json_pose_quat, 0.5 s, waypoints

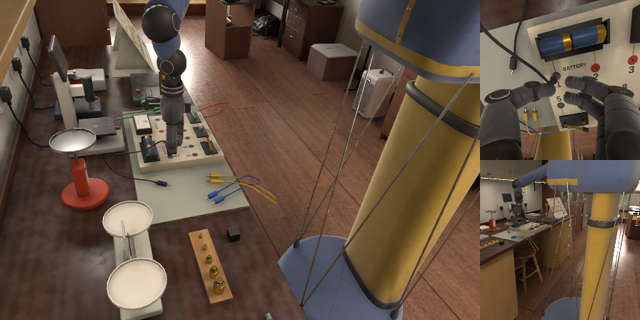R 674 -144 829, 1 1 -100, -16 -99 -1, 13, tips 0 -19 157, 15 17 160, -15 17 160. Base. Camera 733 730 1431, -24 -77 -59, -97 23 9
{"arm": {"position": [0.674, -0.144, 0.829], "rotation": [0.007, -0.997, 0.081, -0.003], "gripper": 0.013, "thumb": [0.000, -0.019, 0.157], "index": [0.015, 0.017, 0.160], "middle": [-0.015, 0.017, 0.160]}, "base": [0.000, 0.000, 0.000]}

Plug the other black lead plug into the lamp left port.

{"arm": {"position": [0.678, -0.138, 0.837], "rotation": [0.006, -0.997, 0.083, -0.002], "gripper": 0.016, "thumb": [0.000, -0.020, 0.159], "index": [0.015, 0.018, 0.160], "middle": [-0.015, 0.018, 0.160]}}
